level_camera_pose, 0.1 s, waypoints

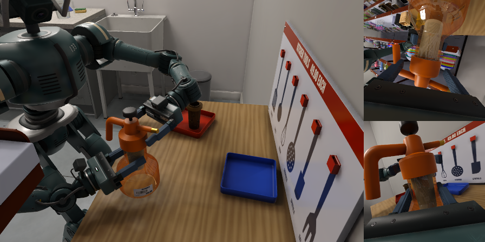R -134 479 563, 82 -23 53, 54 0 -84, 62. L -124 415 575, -69 25 -69, 70 -2 -71, 101. Base. Camera 604, -1 55 84, 100 1 0
R466620391582477553554500416062 L469604394431525431570498429101 B500500500

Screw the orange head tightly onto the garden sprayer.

R467620391582477553555501416035 L475597400433549445563498422101
